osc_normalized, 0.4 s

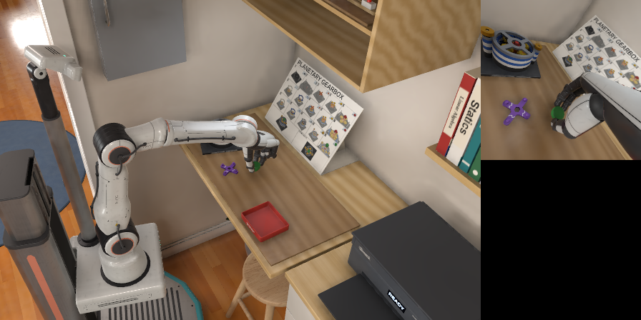R 581 221 60, 1 1 -100, 69 72 1, 29, tips 21 40 177, 34 90 178, 9 90 178, -14 58 81, -31 59 73. Base. Camera 215 -1037 1245, 18 73 -67, 97 -23 1

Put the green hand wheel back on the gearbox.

[-0.181, 0.463, 0.210, 0.010, 0.006, 0.097, 0.79, -0.001, 0.008, -0.001, 0.000, 0.000, 0.000, 0.001, -0.009, -0.003, 0.002, 0.012, -0.005, -0.004, 0.002, -0.008, 0.000, 0.000, 0.000]
